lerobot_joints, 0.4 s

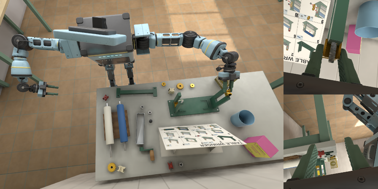R joints 62 107 -67 99 -29 79 -121, 279 -485 936, -5 77 -64, -100 -7 0, 49. L joints 124 88 -79 61 -74 62 149, 504 754 1120, 78 0 -62, -1 100 0, 26. Torso joints 421. Base. Camera 808 174 1962, -37 2 -93, 11 99 -2
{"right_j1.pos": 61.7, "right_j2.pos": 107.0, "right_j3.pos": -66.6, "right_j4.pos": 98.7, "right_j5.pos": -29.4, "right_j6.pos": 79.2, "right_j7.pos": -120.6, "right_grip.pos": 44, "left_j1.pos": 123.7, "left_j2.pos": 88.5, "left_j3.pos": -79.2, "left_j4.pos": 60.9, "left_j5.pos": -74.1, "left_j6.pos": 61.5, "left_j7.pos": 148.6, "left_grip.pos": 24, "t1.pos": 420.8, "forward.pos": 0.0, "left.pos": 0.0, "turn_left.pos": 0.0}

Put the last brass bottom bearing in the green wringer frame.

{"right_j1.pos": 61.7, "right_j2.pos": 106.9, "right_j3.pos": -66.6, "right_j4.pos": 98.7, "right_j5.pos": -29.4, "right_j6.pos": 79.2, "right_j7.pos": -120.7, "right_grip.pos": 44, "left_j1.pos": 116.9, "left_j2.pos": 91.0, "left_j3.pos": -83.1, "left_j4.pos": 63.8, "left_j5.pos": -67.0, "left_j6.pos": 52.6, "left_j7.pos": 145.3, "left_grip.pos": 0, "t1.pos": 420.8, "forward.pos": 0.0, "left.pos": 0.0, "turn_left.pos": 0.0}
